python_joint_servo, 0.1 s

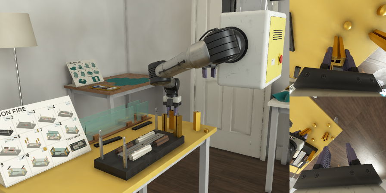R joints 75 82 -81 135 85 -87 -90, 339 -360 1109, 0 0 -100, -60 -80 0, 44. L joints 69 -13 -104 58 77 -72 -4, 479 -171 903, 0 0 -100, -98 -18 0, 30. Torso joints 457. Base. Camera -319 1151 1369, 59 -78 -23, -80 -60 -3
right.servo_j([1.317, 1.435, -1.417, 2.364, 1.475, -1.526, -1.572])
right.gripper.move(0.044)
left.servo_j([1.212, -0.231, -1.812, 1.005, 1.351, -1.256, -0.076])
left.gripper.move(0.030)
torso.move(0.457)
base.move(0.000, 0.000, 0.000)

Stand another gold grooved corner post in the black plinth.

left.servo_j([1.283, -0.195, -1.777, 1.110, 1.381, -1.313, -0.030])
left.gripper.move(0.000)
